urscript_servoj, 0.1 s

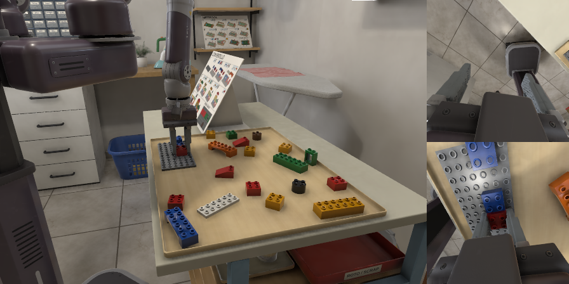R joints -2 32 67 92 -2 -11 -41, 277 -180 33, -1 1 -100, 71 -71 -1, 31. L joints 12 17 15 109 0 40 -28, 410 263 312, -1 0 -100, -27 -96 0, 94. Torso joints 811. Base. Camera -341 -677 362, 79 49 -37, 52 -85 -2
servoj([-0.0297, 0.5572, 1.1738, 1.6012, -0.0386, -0.1834, -0.7150]) # right
rq_move(172) # right
servoj([0.2066, 0.2943, 0.2580, 1.8993, -0.0015, 0.6952, -0.4802]) # left
rq_move(0) # left
set_torso([0.811])
set_base([0.000, 0.000, 0.0000])

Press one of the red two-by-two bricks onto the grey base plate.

servoj([-0.0378, 0.5632, 1.1726, 1.5941, -0.0306, -0.1824, -0.7158]) # right
rq_move(205) # right
servoj([0.2062, 0.2966, 0.2570, 1.8962, -0.0016, 0.6977, -0.4796]) # left
set_base([0.000, 0.000, 0.0002])
